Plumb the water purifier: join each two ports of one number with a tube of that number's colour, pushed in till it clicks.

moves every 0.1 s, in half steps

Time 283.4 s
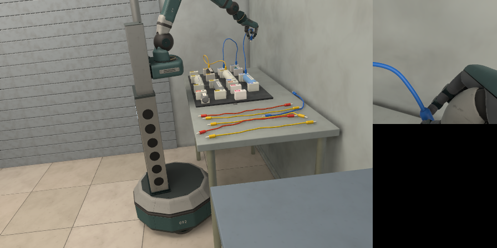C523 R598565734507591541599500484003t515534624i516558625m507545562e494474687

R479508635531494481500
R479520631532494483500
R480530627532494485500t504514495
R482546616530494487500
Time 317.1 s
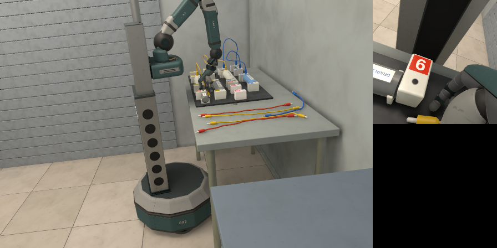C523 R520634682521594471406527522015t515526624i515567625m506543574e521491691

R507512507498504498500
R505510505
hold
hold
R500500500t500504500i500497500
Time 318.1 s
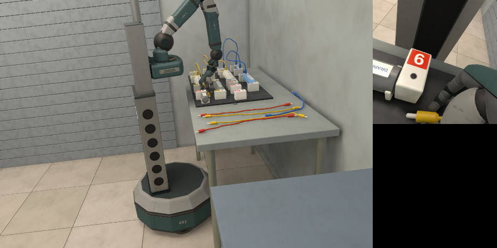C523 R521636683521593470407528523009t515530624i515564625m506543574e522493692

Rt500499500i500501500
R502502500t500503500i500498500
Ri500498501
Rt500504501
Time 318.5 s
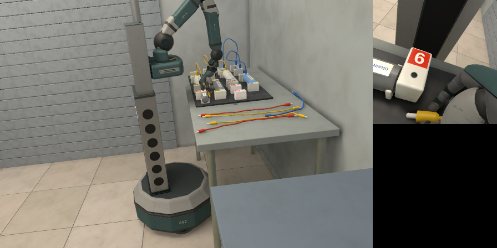C523 R521636683521593470407528523006t515532624i515563625m506543574e522493692

Rt500503500i501496500
Rt500504500i501495500
Rt500501500i500499500
Rt500505498i500496498
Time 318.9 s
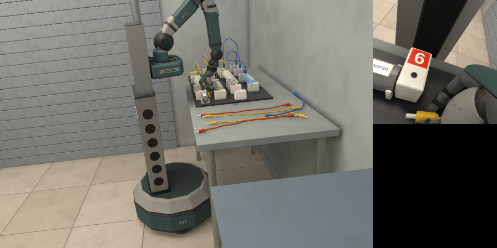C523 R521636683521593470407528523004t515533625i516561626m506543574e522493692

Rt501509497i501492497m500500497
Rt501511497i502490497
Rm500500497
Ri501491497m500500497
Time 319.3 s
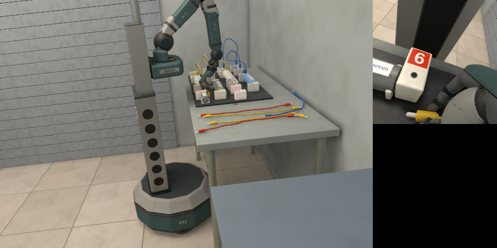C523 R521636683521593470407528523002t516535624i516560625m506543571e522493692

Rm500500497
Rm500500497
hold
Rm500500497
hold
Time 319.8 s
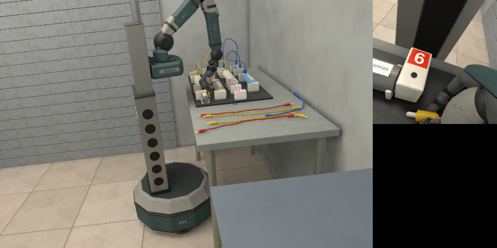C523 R521636683521593470407528523002t516535624i516560625m507544567e522493692

Rm500500497
hold
R498496500t501512496i502490497m500501498
R496478499500502500500t501514495i502487496
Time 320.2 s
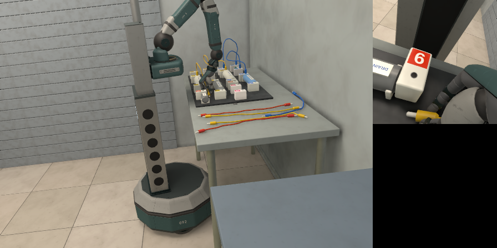C523 R521636683521593470407528523002t516535624i516560625m507544564e522493692

R494456499500502498500m500501499
R492424511499500494500t501515495i502486495
R490400528498496490500t501514495
R490384540499492484500
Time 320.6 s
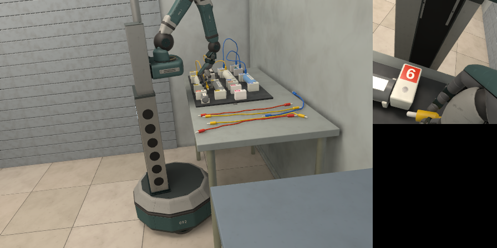C523 R520622686525592469408532522002t516536624i516560625m507545563e508481691

R491380544501492484500
R491378546501492484500
R492378548501494484500
R492380552503494481500
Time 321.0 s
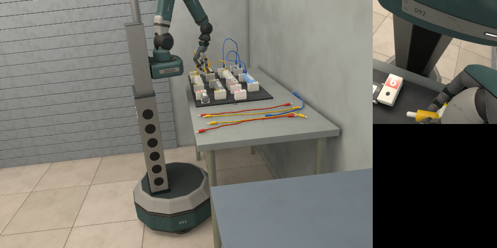C523 R518597695538588472412543518002t516536624i516560625m507545563e477469684

R491384558507494481500
R491392568510494476500
R489404583516496473500
R492424599520498472500
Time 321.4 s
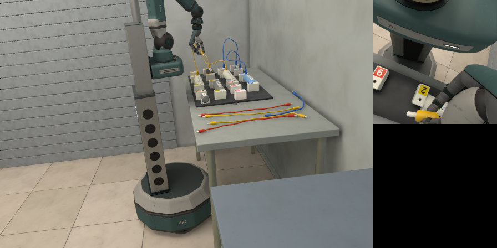C523 R516575710553582480419556518002t516536624i516560625m507545563e456467671

R495442610526502474500
R497462622530506475500
R494478629537510478500
R487492634542512481500
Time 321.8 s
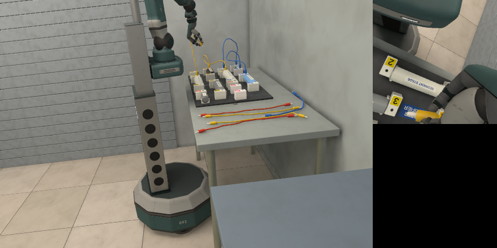C523 R516566734566575493431564533002t516536624i516560625m507545563e456468667

R479498635546516486500
R471504632551520492500
R466510627554520497500
R467522621555520501500
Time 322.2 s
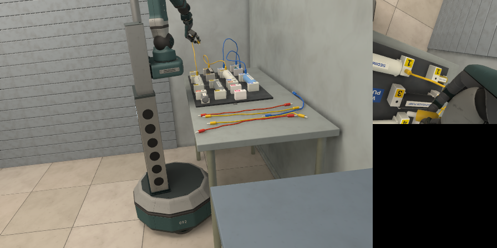C523 R513566760571570508441552562002t516536624i516560625m507545563e461467673

R470536616554520506500
R475550607548518508500
R479560597542514509500
R483570584538512510500
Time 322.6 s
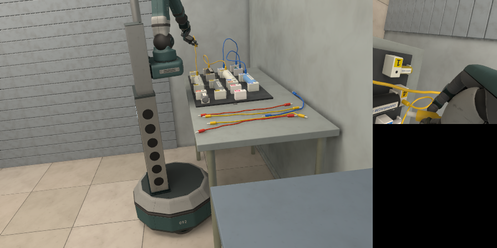C523 R509575781569569521449526582002t516536624i516560625m507545563e467468689

R485578571534510511500
R488584561528508510500
R490586552524506508500
R492586548522506509500
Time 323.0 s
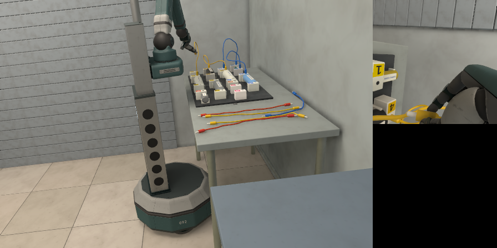C523 R507591794566568530453506588002t516536624i516560625m507545563e474475711

R491586546522506509500
R493586544519504507500
R494584539517504507500
R496576525513502506500
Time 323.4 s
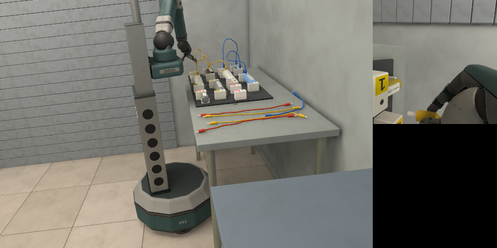C523 R506608803564568537457492590002t516536624i516560625m507545563e479489731

R496562511
R496536501
hold
hold
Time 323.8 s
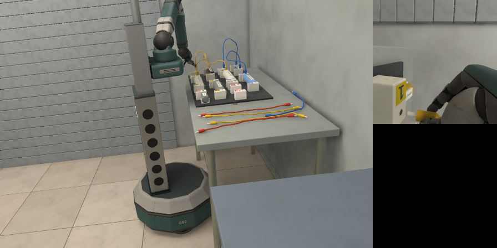C523 R505617805563567538458489590002t516536624i516560625m507545563e481496738

hold
R500500500500500500500
R500502500
R500506498
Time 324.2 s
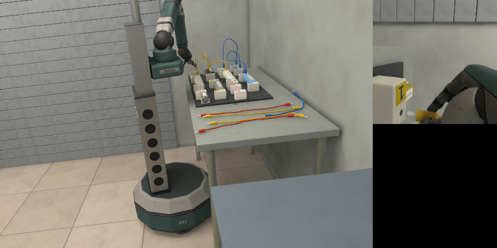C523 R505617805563567538457489590002t516536624i516560625m507545563e481496739

R498508498
R498510498
R500508500
R500508500
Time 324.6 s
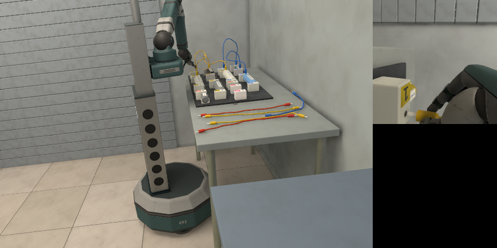C523 R505619804563567538457489590002t516536624i516560625m507545563e481498740

R500508498502500500500
R497508496504502501500
R497508496507502503500
R499508496507502503500
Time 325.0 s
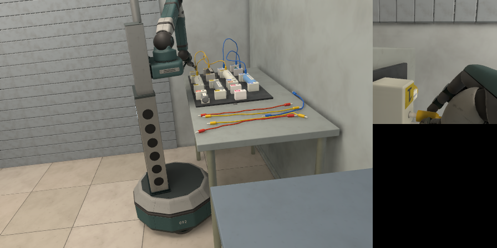C523 R505620804563567540458486590002t515536624i516560625m507545563e481500741

R499506496507502503500
hold
hold
R500504500
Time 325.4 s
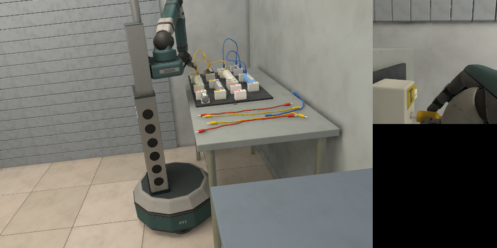C523 R505621804563566541459483590002t515536624i516560625m507545563e482501742

hold
Rt502515495i503483494
R502504498509504505500t503524490i505475489
R501504494518508509500t504529486i506470485
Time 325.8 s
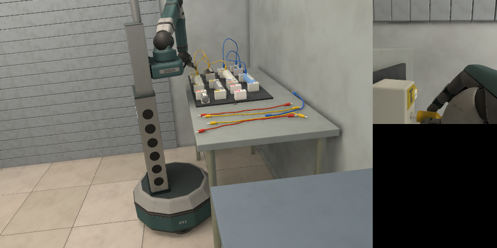C523 R505621804562566542460481590001t515536624i516560625m507545563e482502742

R501508494516506510500t504530486
R502514498i506470485
R500516500
R500516500500500500500
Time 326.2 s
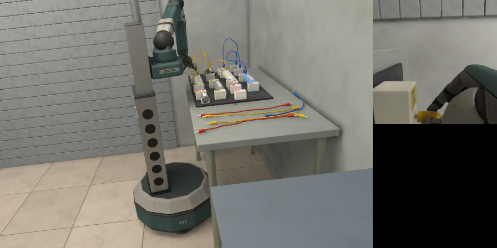C523 R505622803561565545464473589000t513537623i516560625m507545563e483505745

R500520500
R502522500
R502520498t508528487
hold
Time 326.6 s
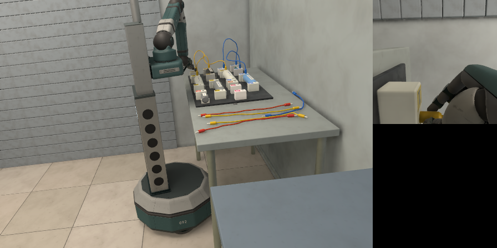C523 R505624803561565545464472589000t512538623i516560625m507545563e483507746

hold
hold
R500504500t509527488
R500496500
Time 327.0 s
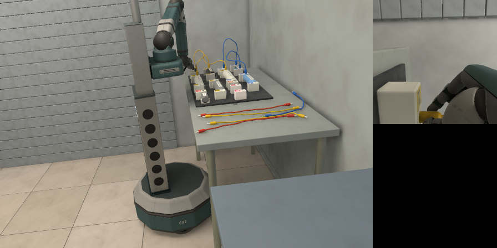C523 R505624803561565545464472589000t512538623i516560625m507545563e483507746

hold
Rt506521492i504476490
Rt502508498i501492498
Rt499499500i499501500
Rt499497500i499503500
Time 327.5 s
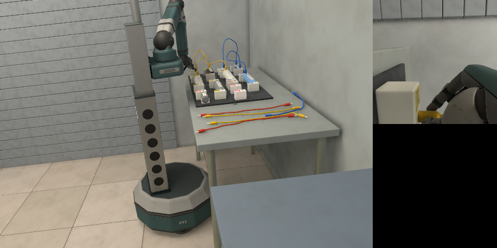C523 R505624803561565545464473589002t513537624i516562626m507545563e483506745

Rt499495499i499504499
Rt501490500i499507499m500498503
Rt502492501i499506500m500497505
Ri500502500m500499509
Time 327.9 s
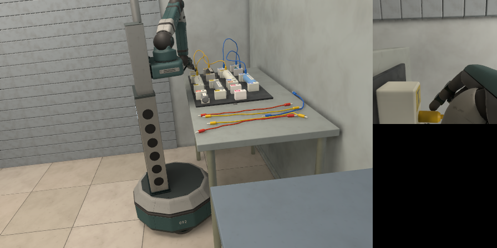C523 R505624803561565545464473589013t513528624i515569625m507543566e483506745

Ri500499500
Rt501500500i500498500m499502504
Rt501500500m499500502
Rm500500502
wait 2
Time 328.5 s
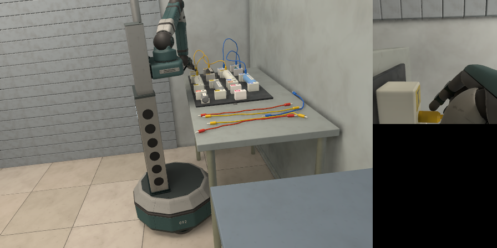C523 R505624803561565545464473589014t515526624i515568625m506543574e483506745

R486484488500498500500
R474464476500496500500
R478426467
R496396464500502500500
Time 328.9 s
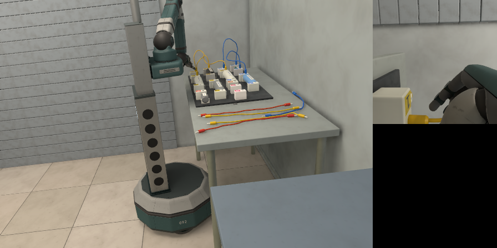C523 R501616799560565546462473589014t515526624i515567625m507543574e481499741

R512380460500506502500
R518376461501508504500
R526374472503510504500
R536374482503512508500
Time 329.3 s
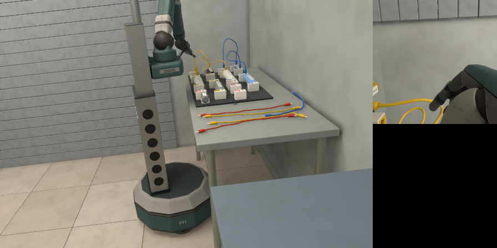C523 R504591792561566543467471590014t515526624i515567625m507543574e476478717

R547380478504518512500
R559390466505524517500
R579414451507532521500
R595438438512540524500
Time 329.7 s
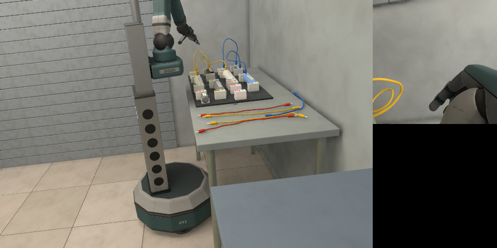C523 R515569785559572536486465593014t515526624i515567625m507543574e469468692

R606464428514544526500
R609480422514546526500
R608490416514546524500
R607494412516546522500
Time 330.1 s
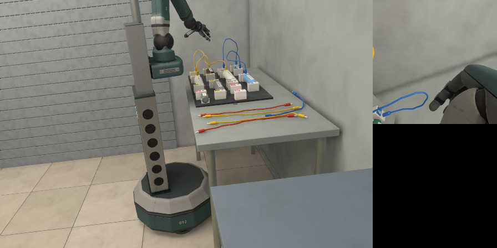C523 R535564770555579526522457587014t515526624i515567625m507543574e468467683

R604498406517546519500
R599500401517546518500
R594502394519546517500
R587502389519546515500
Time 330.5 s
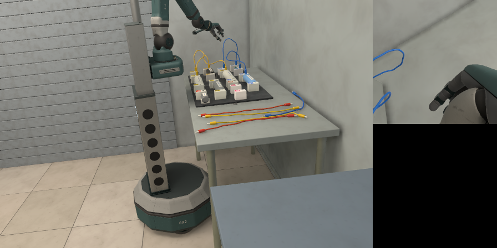C523 R554564751550584520553452569014t515526624i515567625m507543574e468467681

R581502384520546513500
R576502380520546513500
R569502375522546513500
R562502370522546511500
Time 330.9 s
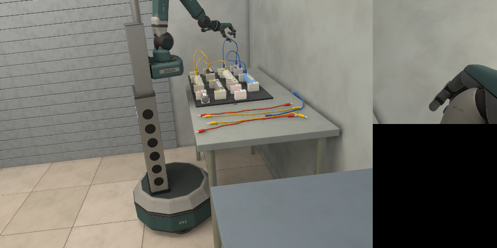C523 R569564728547586517576450541014t515526624i515567625m507543574e470467680

R554502368524546508500
R545502365524546508500
R537502362525548506500
R530502359527548506500
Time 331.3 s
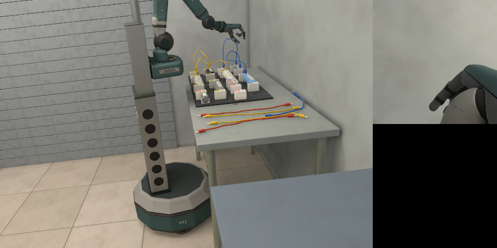C523 R578564703547586517587451505014t515526624i515567625m507543574e470467678

R524502358529548503500
R520504359531550503500
R520504359533550501500
R526506362532548499500
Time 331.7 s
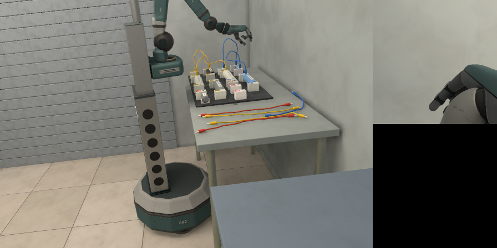C523 R582564676551584520583457465014t515526624i515567625m507543574e472467676

R538514368530544497500
R549524375530542495500
R556536384528536496500
R558546393525532494500
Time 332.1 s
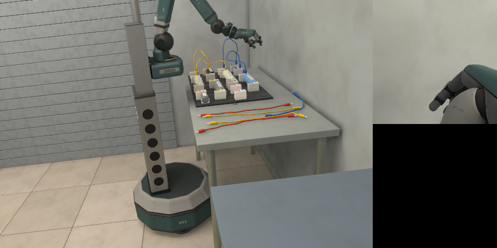C523 R591567653559578521568466435014t515526624i515567625m507543574e485470671

R553558404521528495500
R547568413519524495500
R542574424517522493500
R538580431515518494500
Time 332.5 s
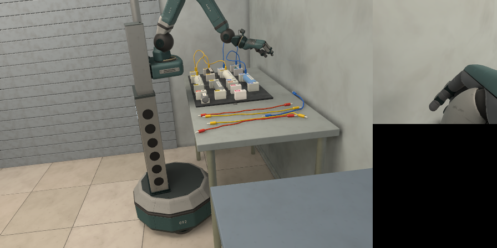C523 R602579636565572522555475420014t515526624i515567625m507543574e503478662

R533584440513516494500
R528584447512514496500
R527584451512512496500
R525582453511512494500
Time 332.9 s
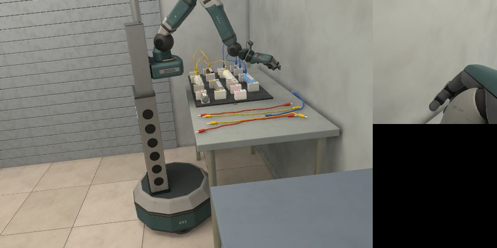C523 R608596625570568522546482413014t515526624i515567625m507543574e517491654

R525582453511512494500
R523582454510512496500
R523582456510510496500
R523580456509510494500
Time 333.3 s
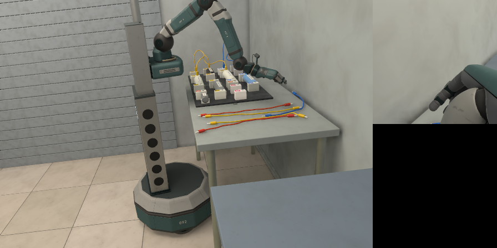C523 R614613616574564522538487408014t515526624i515567625m507543574e527506646

R525580455511512494500
R523578456512510496500
R522576458510510496500
R518566461508508497500
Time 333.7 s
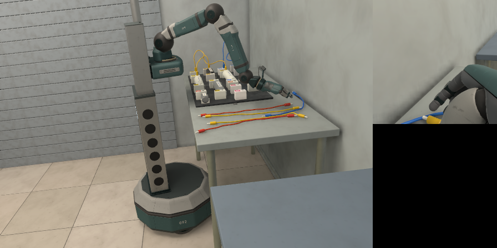C523 R619629608577560521531493405014t515526624i515567625m507543574e534522641

R510542474506506497500
hold
hold
hold
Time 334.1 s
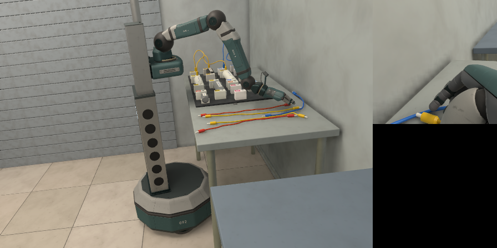C523 R621634605578559520528495404014t515526624i515567625m507543574e535528639

R493510483502504498500t500505500i500496500
R489522467506508497500
R489532471t500505500i500496500
R495530485502504500500t500494500i500505500
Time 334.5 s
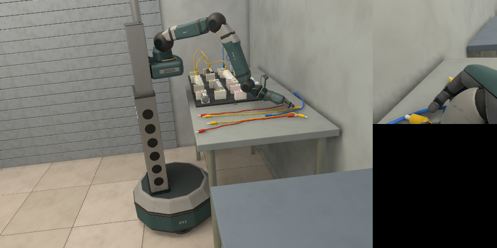C523 R619638600580557519525497403008t515531624i515564625m507543574e535532636

R499524496
R502510498t500497500i500502500
R506504499
R512500500500498500500
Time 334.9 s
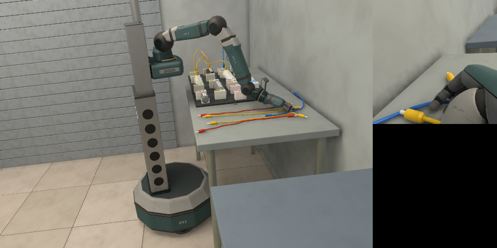C523 R620641600580557518524497403014t515526624i515567625m507543574e536535636

R521500503
R527502504500498500500
R522502509500496500500
R514502514
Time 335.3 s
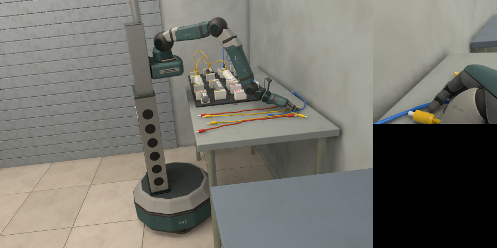C523 R624641601580557520526497403013t516527624i515567625m507543574e537537637

hold
hold
Rt499505500i500495500
hold
